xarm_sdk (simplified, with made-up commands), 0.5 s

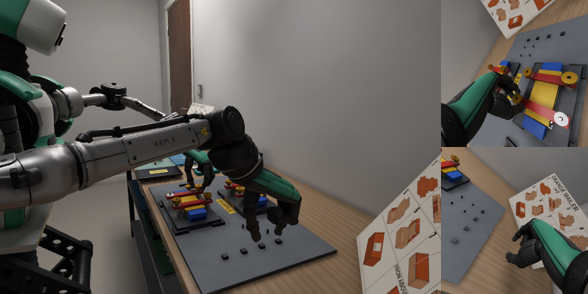R 465 -361 146, 2 0 -100, 100 1 2, 17, tips 15 24 124, 15 69 126, 6 44 74, -10 40 66, -21 39 60. L 480 53 82, -1 -1 -100, -76 65 0, 20, tips 19 -28 124, 26 -65 126, 5 -62 125, -10 -43 56, -22 -42 51. Base. Camera 212 -714 400, 40 89 -23, 91 -41 1
right.set_servo_cartesian([464.6, -360.5, 145.8, 179.1, 0.1, 90.3])
right.set_gripper_position(150)
right.move_thumb(15.2, 24.5, 124.5)
right.move_index(15.0, 69.4, 125.6)
right.move_middle(6.0, 43.5, 73.8)
right.move_ring(-9.8, 40.2, 65.8)
right.move_little(-21.3, 39.3, 59.6)
left.set_servo_cartesian([480.1, 53.3, 82.5, 179.9, -0.7, -130.7])
left.set_gripper_position(179)
left.move_thumb(19.4, -28.1, 124.5)
left.move_index(25.7, -64.8, 125.9)
left.move_middle(5.3, -61.9, 124.7)
left.move_ring(-9.8, -42.9, 55.9)
left.move_little(-21.9, -42.2, 51.0)
base.move(0.0, 0.0, 0.0)

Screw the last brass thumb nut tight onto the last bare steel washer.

right.set_servo_cartesian([464.2, -360.9, 146.2, 179.1, 0.0, 90.3])
right.set_gripper_position(153)
right.move_thumb(15.0, 24.6, 124.5)
right.move_index(15.6, 68.4, 125.5)
right.move_middle(5.8, 43.9, 73.7)
right.move_ring(-9.9, 40.7, 66.2)
right.move_little(-20.7, 39.4, 58.9)
left.set_servo_cartesian([482.3, 100.1, 123.3, 179.8, -0.8, -113.1])
left.set_gripper_position(311)
left.move_thumb(15.1, -22.0, 124.7)
left.move_index(24.7, -72.8, 124.9)
left.move_middle(6.1, -71.5, 125.7)
left.move_ring(-9.8, -40.6, 62.2)
left.move_little(-21.1, -39.6, 58.1)
